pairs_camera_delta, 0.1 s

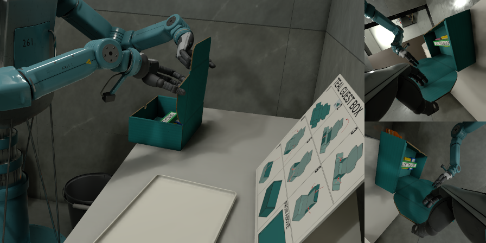R -4 -85 1046, 89 43 11, 4 -33 94, 58, tips 15 9 124, 21 81 125, 4 82 126. L 72 -167 1284, 76 57 -29, 51 -27 82, 56, tips 15 -10 124, 21 -81 125, 4 -82 125. Camera 456, 7 -94 -34

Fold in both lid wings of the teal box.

R: position x=-5 y=-2 z=+1 rotation rx=-0.2 ry=+9.0 rz=+3.1 grip=-24 thumb thumb_x=+1 thumb_y=+21 thumb_z=-2 index index_x=-1 index_y=-11 index_z=-1 middle middle_x=+0 middle_y=-6 middle_z=-1 | L: position x=-5 y=-1 z=+1 rotation rx=+0.2 ry=-9.0 rz=-3.1 grip=-19 thumb thumb_x=+1 thumb_y=-18 thumb_z=-2 index index_x=-1 index_y=+9 index_z=-1 middle middle_x=+0 middle_y=+5 middle_z=-1
